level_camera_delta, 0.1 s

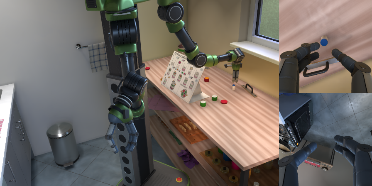R -114 582 734, -1 87 -50, 80 31 52, 36, tips 0 -27 145, 12 26 147, -12 26 147. L 652 897 1854, 0 100 0, 28 0 96, 25, tips 0 22 146, 12 -20 147, -12 -20 146. Base. Camera 1762, -4 45 89, 100 9 0

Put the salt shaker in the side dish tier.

R500500500500500500501t500500500i500500500m500500500 L497517500499500499501t500500500i500500500m500500500 B500500500
